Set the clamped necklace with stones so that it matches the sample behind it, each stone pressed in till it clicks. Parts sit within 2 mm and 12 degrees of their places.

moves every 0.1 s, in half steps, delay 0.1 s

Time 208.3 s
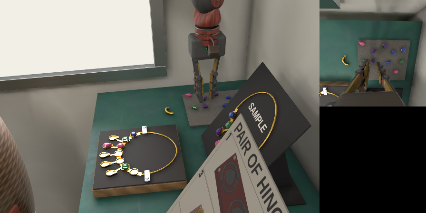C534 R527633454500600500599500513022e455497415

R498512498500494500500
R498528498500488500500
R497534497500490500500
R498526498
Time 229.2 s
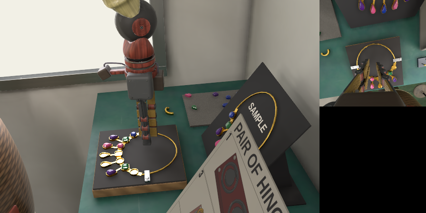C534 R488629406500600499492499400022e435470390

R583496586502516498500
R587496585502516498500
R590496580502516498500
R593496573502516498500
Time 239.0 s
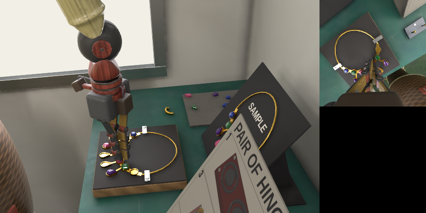C534 R469634394500600500455500411000e430469385

R515472519500490500500
R534464541500482500500
R554474566500476500500
R570488580500472500500
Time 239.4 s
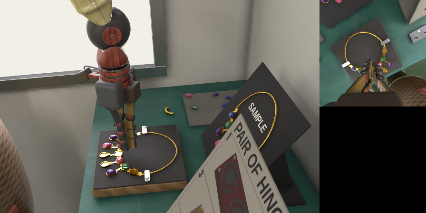C534 R474629400500600500463499407006e428467386

R575496585502470500500
R577496585502468500500
R574496583502468500500
R573496584502470498500
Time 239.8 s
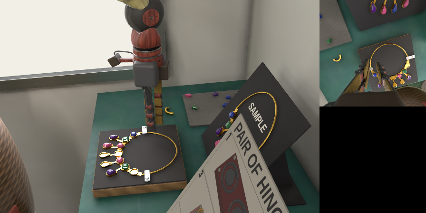C534 R491629419499600499485499401022e435472395

R573496584502470498500
R573496584502470498500
R574496583502470500500
R574498583502470500500
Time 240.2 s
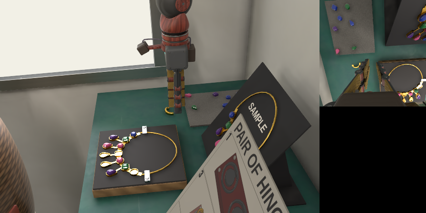C534 R507629437499600499507499400022e443481405

R574498583502470498500
R575496585503470497500
R575496585503470497500
R572498580502470500500
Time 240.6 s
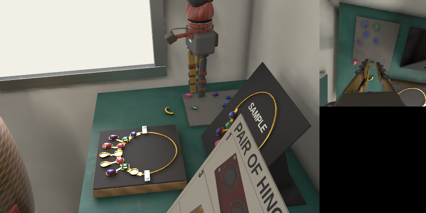C534 R524629456499600499530500405022e451492414

R559506569502474500500
R545512551502480498500
R525516529502488498500
R509512512502492498500
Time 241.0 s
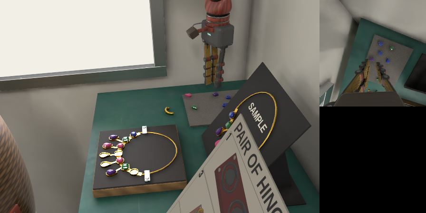C534 R536632470499600499546500411022e458507422

R500506502
hold
R498498498
hold
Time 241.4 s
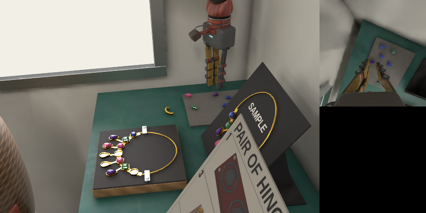C534 R537633470500600500548500412022e459511423

hold
hold
R495512497500502500500
R495528497
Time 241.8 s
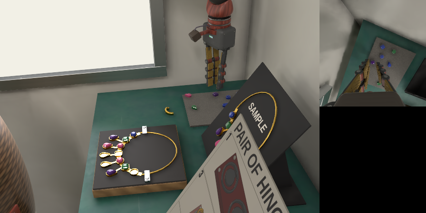C534 R537634471500600500548500412022e459511423

R495534497500502500500
R498524498
R498514498
R496506499502500498489
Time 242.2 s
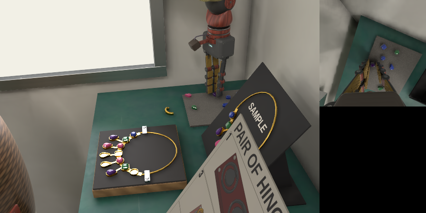C534 R537641470500600499547500412022e460515424

R498500498
R498496498500500500500
hold
R498496498
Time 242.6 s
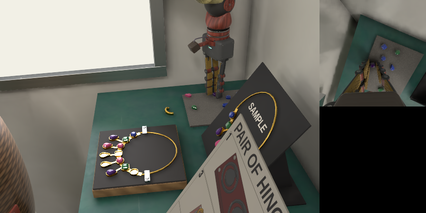C534 R537642470500600500547500412020e460515424

hold
hold
hold
R498480498500500500496
R495462497500496500500
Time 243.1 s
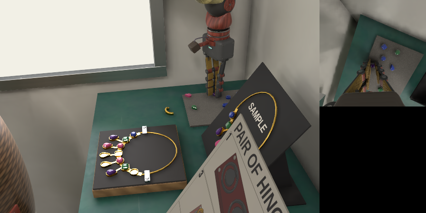C534 R537642470500600500547500412015e460516424

R482442484500486500500
R463434465500476500500
R439446440500468500500
R418470418500462500500
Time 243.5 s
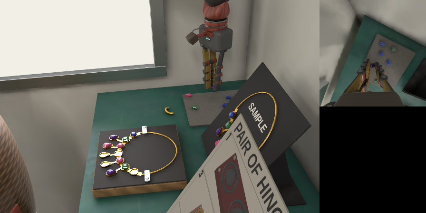C534 R534632467500600500555500417015e456505421

R409490408498460502500
R409494406498460502500
R409498408498460502500
R407498406498460500500
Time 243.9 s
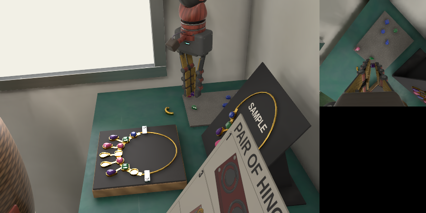C534 R516628449501600500577500436015e447487411

R407496406498458500500
R407496406498458502500
R407496406498460502500
R407498408498460502500
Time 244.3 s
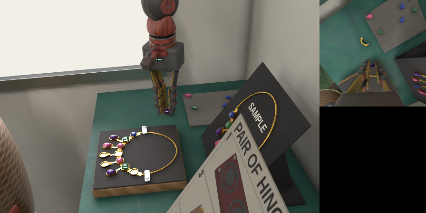C534 R496628429501600501593499463015e437475401

R409498408498460500500
R412498409498462500500
R423500423498466500500
R439502440498472502500
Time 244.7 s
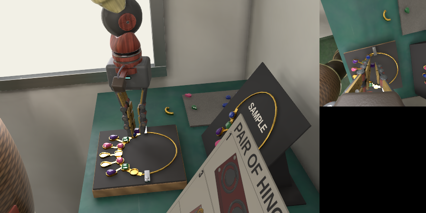C534 R476628409501600501600499491015e427468391

R460506460498482502500
R479508478498490500500
R490504490
hold
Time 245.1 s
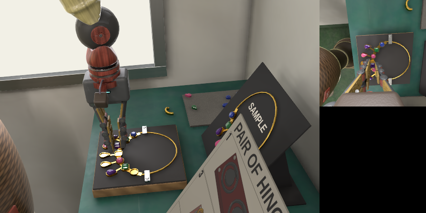C534 R467630400500600500600500507015e425466387

R498496498500500500500
hold
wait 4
R500498500
hold
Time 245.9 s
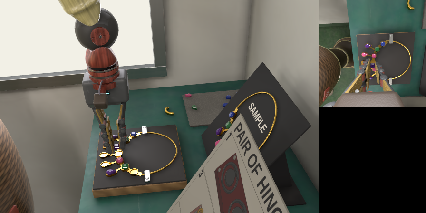C534 R467630400500600500600500507015e425466387

hold
hold
R498504498
R498512498
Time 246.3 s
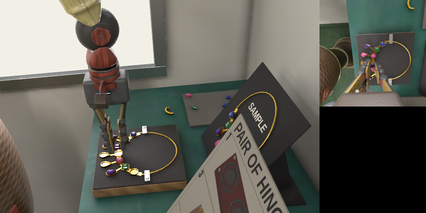C534 R467631400500600500600500507015e425466387

R498514498
R498512498
R496508499
R496504499
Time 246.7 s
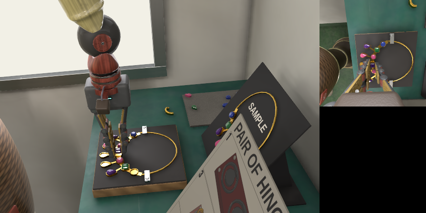C534 R467634400500600500600500507015e427468388

R498502498
hold
hold
R498498498
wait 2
R498498498500500500510
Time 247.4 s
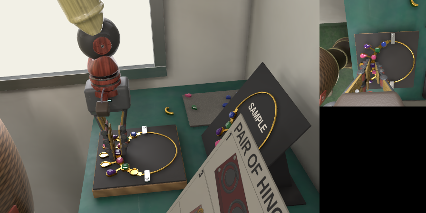C534 R467635400500600500600500507015e428469388

R498498498500500500505
hold
hold
hold
R500496500
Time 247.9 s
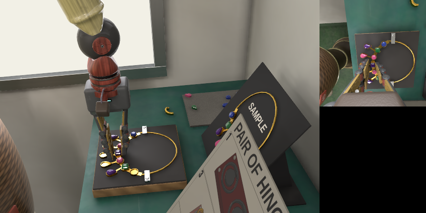C534 R467635400500600500600500507025e428469388

hold
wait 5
R498496498
hold
R498490498
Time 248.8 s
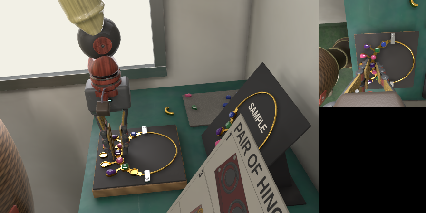C534 R467635400500600500600500507020e428469388

R495480497
R493480497500500500480
R494488499
hold
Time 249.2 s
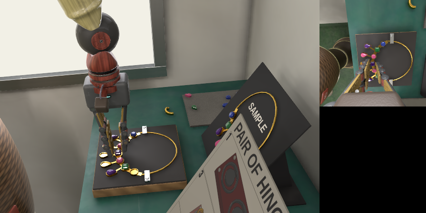C534 R467632400500600500600500507020e426467387

hold
hold
hold
hold
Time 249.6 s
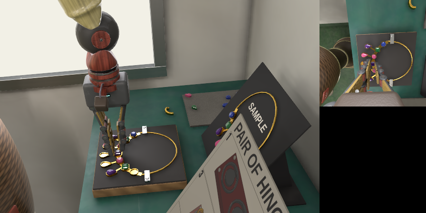C534 R467632400500600500600500507009e426467387

hold
R498500498
R496504499
R495510497
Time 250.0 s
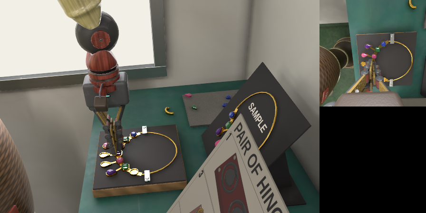C534 R467632400500600500600500507000e426467387

R495512497
R498512498
R496512499
hold
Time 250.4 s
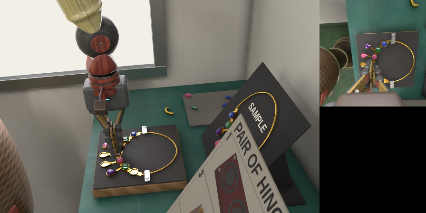C534 R466634400500600500600500507000e427469388

R495514497
hold
hold
R493500497500500500516
R498486500
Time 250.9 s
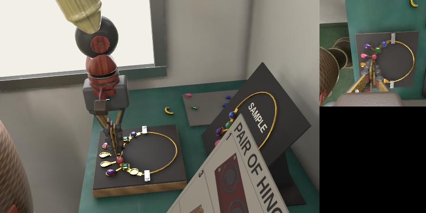C534 R467634400500600500600500507000e428469388

R516472517500502500500
R541464536
R564474555500504500500
R581488568500506502500
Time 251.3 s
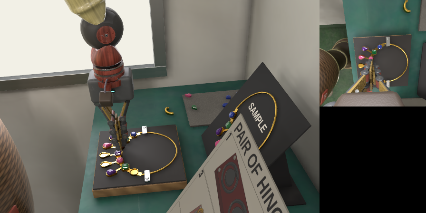C534 R471630403500600500600500506000e426467389

R589496574
R589498574502504500500
R586496571502506498500
R584494571502506498500
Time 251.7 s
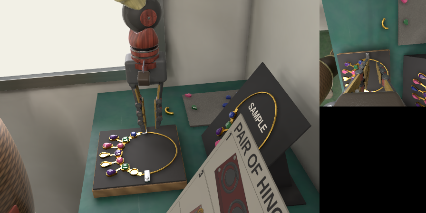C534 R490629419499600499600501503022e435473396

R586494573502506498500
R588496572
R588498572502504498500
R586496573502506498500
